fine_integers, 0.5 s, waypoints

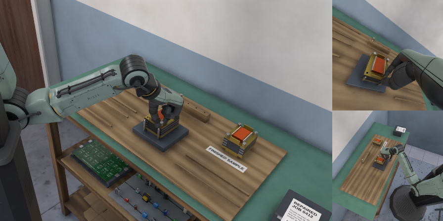R 155 -492 105, 0 -1 -100, 43 -90 0, 2, tips 22 40 150, 22 67 149, 8 54 76, -13 51 67. Base. Camera -632 -324 744, 79 -18 -59, -16 -98 9
15467,-49223,10545,30603,6865,-11,159,2152,3993,14953,2217,6728,14930,837,5396,7592,-1343,5125,6714,0,0,0

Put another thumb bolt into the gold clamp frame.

15556,-49284,11187,30616,6872,-11,1450,2038,3162,14896,2020,8037,14981,837,5396,7942,-1343,5025,7214,1,4,0
